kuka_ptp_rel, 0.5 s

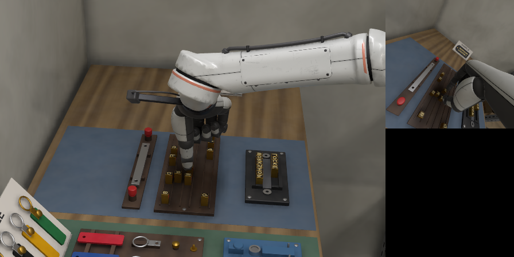R joints -8 6 99 -65 83 67, 615 -65 74, 2 -4 -100, 34 -94 4, 6, tips 21 47 176, 22 86 178, 9 62 106, -14 57 94, -30 55 84. Torso joints 285. Base. Camera 169 947 799, 34 -79 -51, -91 -41 3

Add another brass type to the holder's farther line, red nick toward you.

PTP_REL {A1 -0.57, A2 3.13, A3 -2.30, A4 -0.79, A5 2.71, A6 2.83}
